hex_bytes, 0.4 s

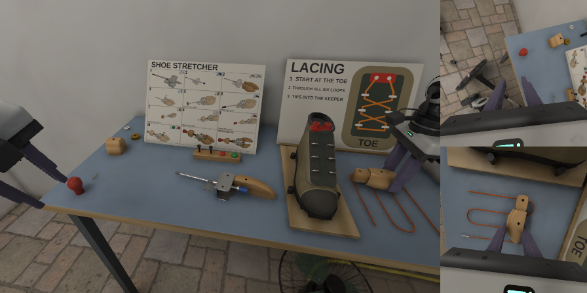R 469 396 388, 0 100 0, 17 0 99, 39. L -327 281 255, -8 94 33, 33 -29 90, 44. Base. Head 4 36. Camera 425, 0 58 81, 100 0 0

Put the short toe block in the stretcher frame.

96A76F3A97F77FB84FC49800800800800800800A8A800800800800800
